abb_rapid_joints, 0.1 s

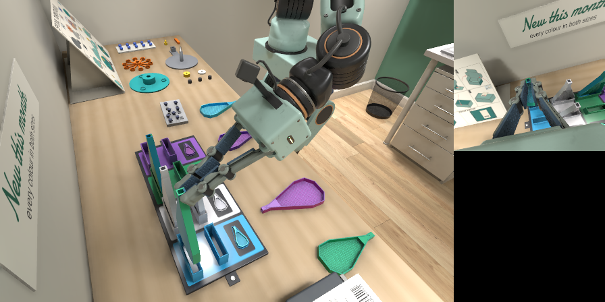R joints -56 45 1 78 -72 47 106, 582 494 234, 82 0 -57, 0 -100 0, 11. Torso joints 352. Base. Camera 658 733 543, -35 -64 -68, -89 46 3
MoveAbsJ [-56.1,45.0,1.4,78.4,-72.4,47.3,105.6], vmax, fine, tool0;
g_MoveTo 10.5;
Set_torso [352.1];
Set_base [0.0,0.0,0.0];

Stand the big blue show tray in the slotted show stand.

MoveAbsJ [-56.1,45.4,1.1,78.7,-72.8,46.9,106.4], vmax, fine, tool0;
g_MoveTo 0.0;
Set_base [-0.2,0.0,0.0];
